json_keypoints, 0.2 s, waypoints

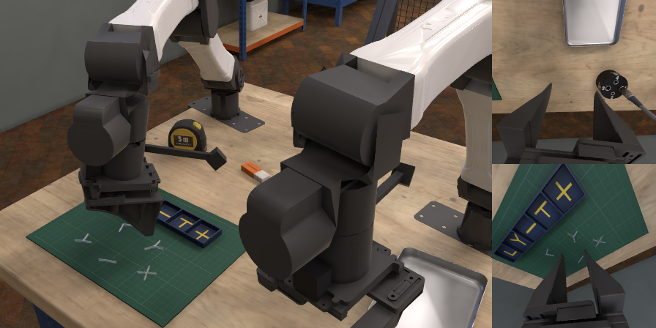R 451 -40 55, 19 -8 -98, 37 93 0, 36. L 399 297 110, -6 4 -100, 2 100 4, 75. Camera 753 484 528, -59 -61 -54, -72 70 0
{"right": {"points": [428.4, -30.4, 172.1, 441.1, -65.9, 54.7, 461.9, -13.5, 54.7]}, "left": {"points": [405.5, 292.8, 230.0, 399.7, 344.8, 112.1, 397.7, 249.9, 108.5]}}

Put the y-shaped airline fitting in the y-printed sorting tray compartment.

{"right": {"points": [428.5, -31.5, 171.0, 442.5, -64.2, 53.4, 461.2, -15.7, 53.7]}, "left": {"points": [405.5, 292.6, 230.0, 399.7, 344.7, 112.1, 397.8, 249.7, 108.5]}}
